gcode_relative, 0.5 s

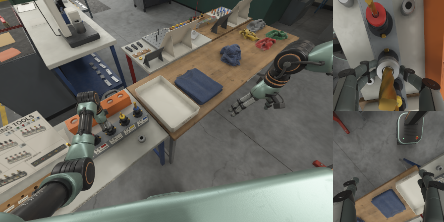R 394 -396 420, 0 0 -100, 0 100 0, 126, tips 0 -75 146, 12 74 147, -12 74 147. L 567 266 165, 0 0 -100, 96 28 0, 43, tips 0 30 145, 12 -30 146, -12 -29 147. Base. Camera 125 -12 875, 56 -9 -82, -16 -99 0

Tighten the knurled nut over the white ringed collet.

T2 G91 G1 X-0.7 Y-0.4 Z0.0 A-0.1 B0.3 C-0.5 S50.5
T2 M100 (thumb) 0.0 4.1 0.1
T2 M100 (index) 0.0 -3.8 0.2
T2 M100 (middle) 0.0 -3.6 0.2
